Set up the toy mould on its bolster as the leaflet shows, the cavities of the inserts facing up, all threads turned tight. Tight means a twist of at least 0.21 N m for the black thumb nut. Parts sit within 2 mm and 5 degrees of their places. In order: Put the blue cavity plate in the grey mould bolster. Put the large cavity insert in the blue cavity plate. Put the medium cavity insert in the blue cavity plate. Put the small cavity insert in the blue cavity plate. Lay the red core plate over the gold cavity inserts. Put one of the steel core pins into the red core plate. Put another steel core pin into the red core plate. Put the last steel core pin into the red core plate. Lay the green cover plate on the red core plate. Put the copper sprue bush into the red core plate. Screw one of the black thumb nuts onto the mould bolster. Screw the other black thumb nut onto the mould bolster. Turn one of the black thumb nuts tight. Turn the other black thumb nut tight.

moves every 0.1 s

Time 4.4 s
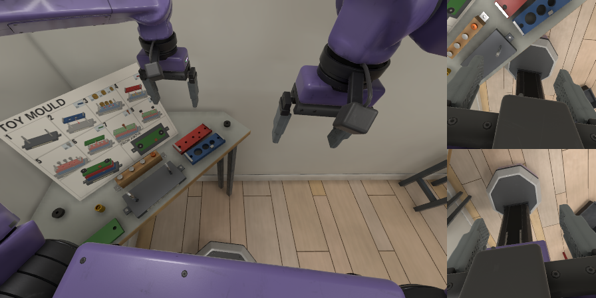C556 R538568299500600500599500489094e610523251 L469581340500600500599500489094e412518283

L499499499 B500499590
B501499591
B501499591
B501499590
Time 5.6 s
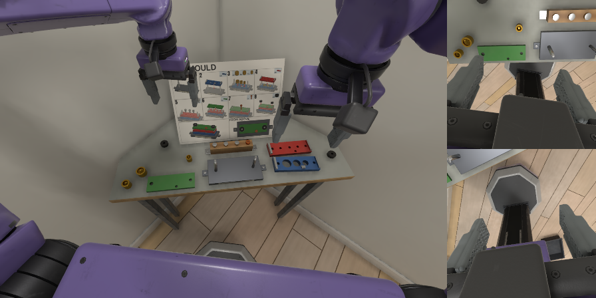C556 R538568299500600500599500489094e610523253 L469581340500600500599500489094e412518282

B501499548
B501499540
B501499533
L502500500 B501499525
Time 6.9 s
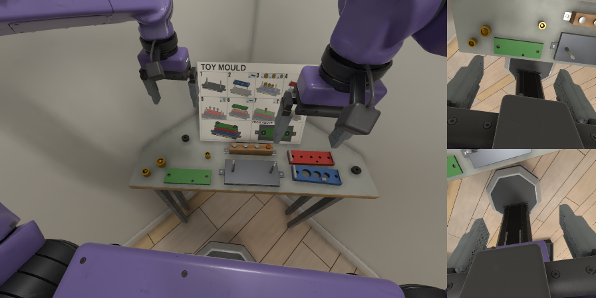C556 R539568299500600500599500489094e609524255 L469581340500600500599500489094e411518280

hold
R508510503500508500500 L493511498500510500500
R517521507500516500500 L486524497500520500500
R528537512500525500500 L478541494500533500500
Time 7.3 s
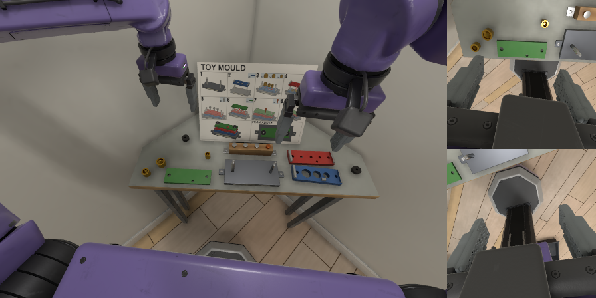C556 R542571300500600500598500480094e610525255 L467585340500600500597500477094e409520281

R534546515500531500500 L473552494500540500495e462535509
R538553516500534500500 L471559492500544500500e459542509
R539555516500536500494 L470562492500545500492e460545507
R539556516500535500500 L470562492500545500500e464545504
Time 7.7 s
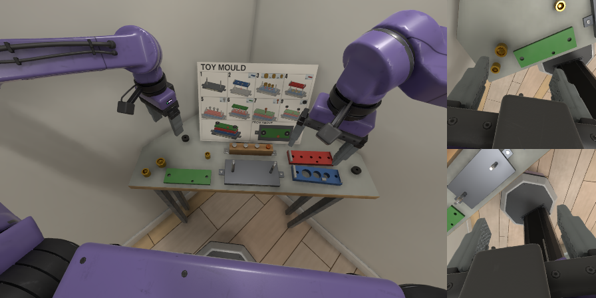C556 R554588305500600500583500445088e618533253 L458604337500600500575500434081e396532284

R539556516500535500496 L470562492500544500493e468545501
R539556516500535499500 L471562492500544500500e471544499
R539556516500535499496 L472563492500543500493e474543497
R538557516500535499500 L472563492500542500500e477541495
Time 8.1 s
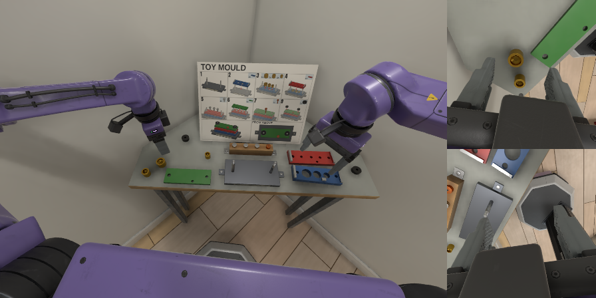C556 R566606311500600499556500417081e625543252 L448624335500600500535499406067e386546284

R538557516501534499497 L473562492501540500493e481538494
R538557516501534499500 L478553494501533500500e486531495
R538557516501534499496 L484541495501524500490
R538558515501534500500 L491526498500514500500
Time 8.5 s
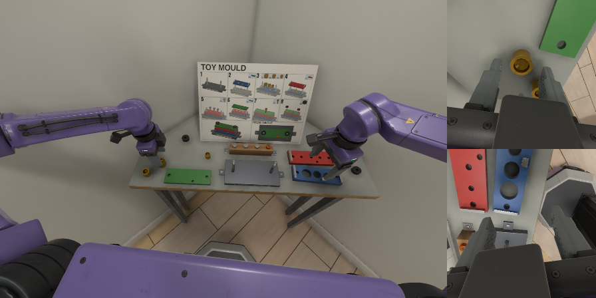C556 R578625316500600499521499402074e628552251 L442641333500600500500500400050e381557282

R536557515501532500497 L495515499500507501500
R530550512501526500500
R522539509500519499495
R513525505500512499500
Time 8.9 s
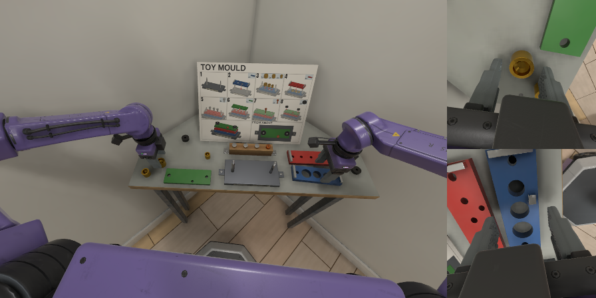C556 R587641319500600499492499400066e629558252 L441644333500600500496500400050e380559282

R507513503
R503506502501503500500
hold
hold
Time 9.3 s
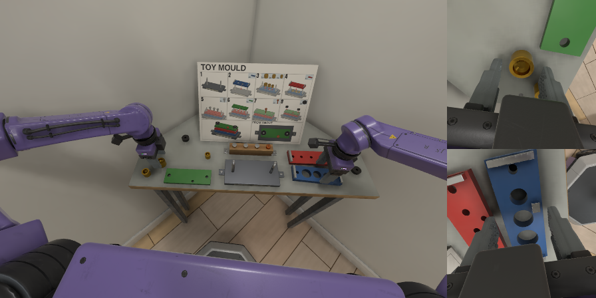C556 R589643320500600500488500401066e630559253 L441643333500600500496500400050e381559283

hold
hold
R500507500
R500514500
R500521499
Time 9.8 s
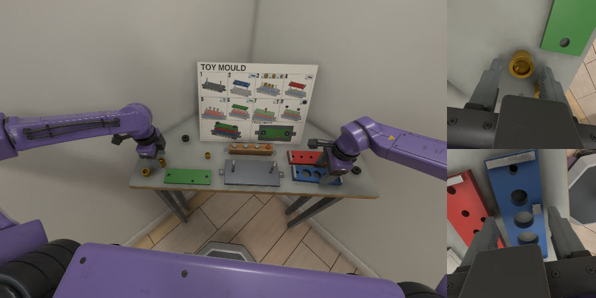C556 R589645320500600500488500401066e630559253 L441643333500600500496500400050e381559283

R499521499500499499500
R499515499
hold
hold
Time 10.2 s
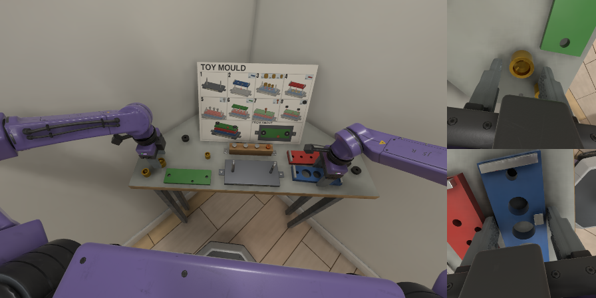C556 R589651320501600500489500401066e629560255 L441643333500600500496500400050e381559282

hold
R500500500500500501460
R500500500500500501460
R500500500500500500460
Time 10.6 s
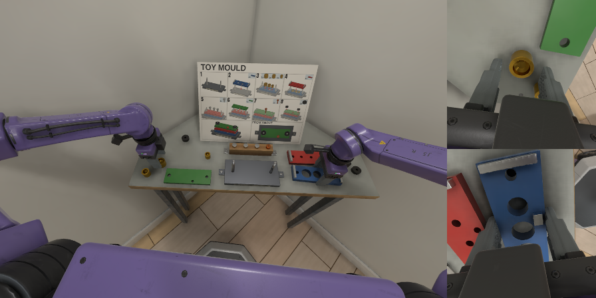C556 R589651320500600500489500401058e629561255 L441643333500600500496500400050e381559283

R500500500500500500490
R500498500500500500490
R499488500500500500490
R497474500
R491457501
R482445501
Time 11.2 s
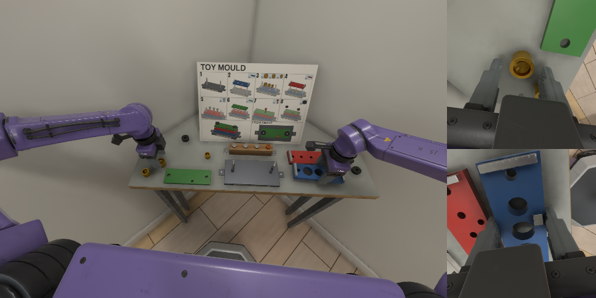C556 R588645320500600500489500401058e629559253 L441643333500600500496500400050e380559282

R470443501500499500500
R459447502
R449458502500498500500
R443467503500498500500
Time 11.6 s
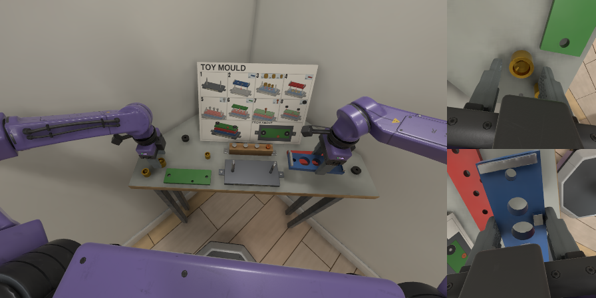C556 R577628320500600500490500401058e626551256 L441643333500600500496500400050e381559283

R438477503
R435484503500498501500
R433491503500498501500
R432496503500497501500
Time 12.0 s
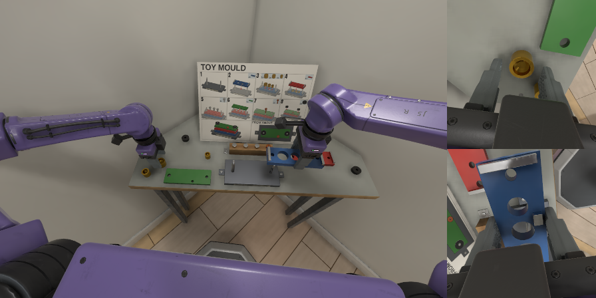C556 R556622321501600500492500400058e617545268 L441643333500600500496500400050e381559282

R432503503
R435508503500498501500
R446511502501498502500
R460512502
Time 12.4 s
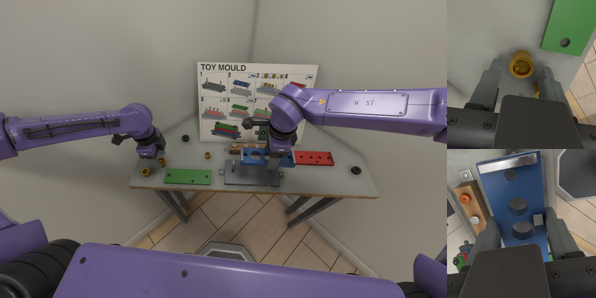C556 R536624322501600499494499400058e604543281 L441643333500600500496500400050e381559282

R476510501
R487507501
R495503500500500500500
R498500500
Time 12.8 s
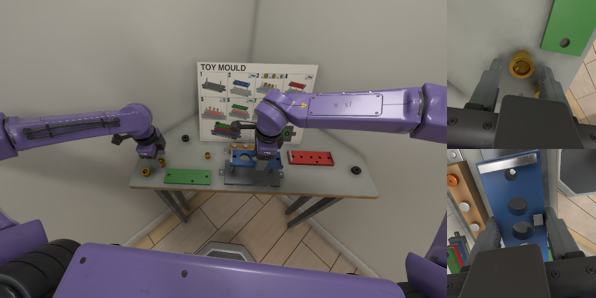C556 R529626323499600500495500400058e600545285 L441643333500600500496500400050e381559282

hold
hold
R500501500500499500500
R499503499
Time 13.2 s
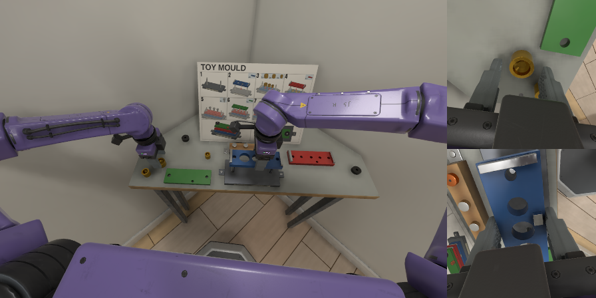C556 R529627323500600500495500400058e599545285 L441643333500600500496500400050e381559282

R499505499
R499508499500499500500
R500514499
R500521499
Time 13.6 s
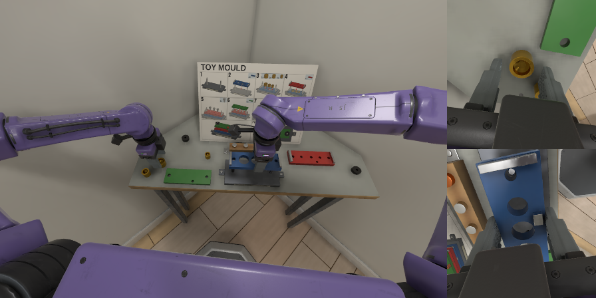C556 R529630323500600500496500400058e599546286 L441643333500600500496500400050e381559282

R500526500
R500529500
R500530500
R500530500
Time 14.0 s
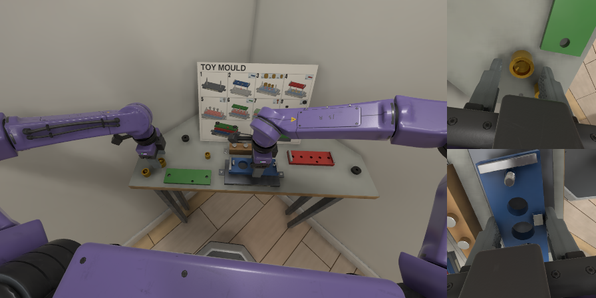C556 R529640323500600500496500400058e598550288 L441643333500600500496500400050e381559282

R500526500
R500521500
R500513499
hold
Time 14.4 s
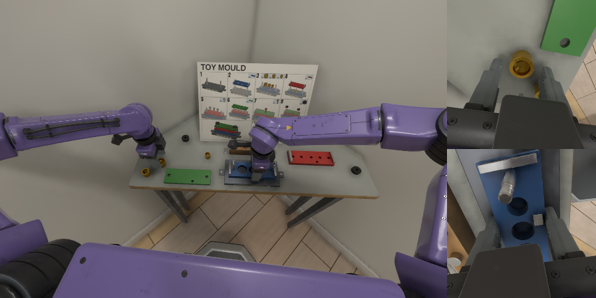C556 R529647323500600500496500400058e597554290 L441643333500600500496500400050e381559282

hold
hold
L500507500500501499500
L500514499
L499514499
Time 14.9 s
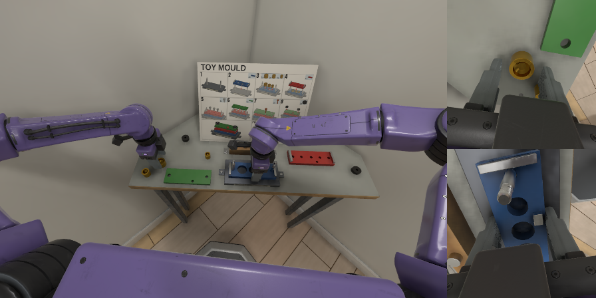C556 R529647323500600500496500400058e597554290 L441645333500600500495500400050e381559283

R500500500
hold
hold
R500501500500500500513 L500500500501500500460
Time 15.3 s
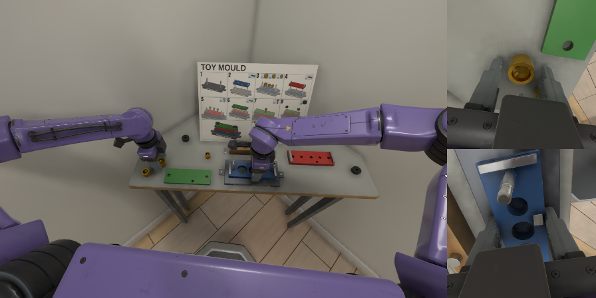C556 R529647323500600500496500400058e597554291 L440647333501600500495500400050e381560283

L501500500501500500460
L501500500500500500460
L500500500500500500490
R500497500 L500498500500500500490
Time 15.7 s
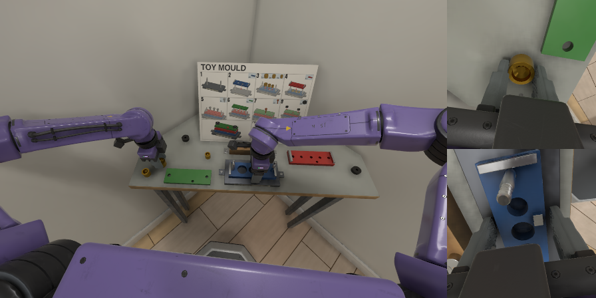C556 R529647323500600500496500400071e597554291 L441647333501600500495500400033e381560283

R500486500 L502490500500500500490
R501471500 L507481499
R505454501 L523473497
R512444503 L539471494e519480517
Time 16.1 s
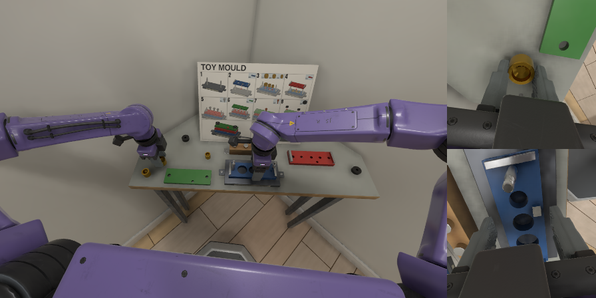C556 R530640323500600500496500400071e598551288 L443643332501600500495500400033e382558283

R527447508 L554470493e529476526
R544459512 L562471493e535475529
R557478516 L566472492e542474530
R564494518 L568473492e547474529
